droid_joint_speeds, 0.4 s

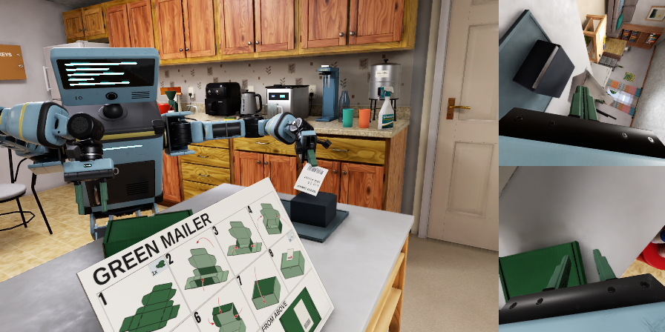R joints 148 21 -107 90 -88 77 -106, 607 -90 160, 37 -5 -93, -11 -99 1, 42. L joints 131 93 -93 86 -52 39 -134, 573 590 177, 85 -30 -44, 41 -16 90, 0. Torso joints 314. Base. Camera 1512 -38 469, -89 37 -25, 40 92 -3

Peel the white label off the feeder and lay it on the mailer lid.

[0.00, -0.01, 0.00, -0.01, 0.00, 0.00, 0.00, 0.61, -0.22, 0.08, 0.25, 0.95, -1.74, -0.27, 1.98, 1.00, 0.000, 0.000, 0.000, 0.000]
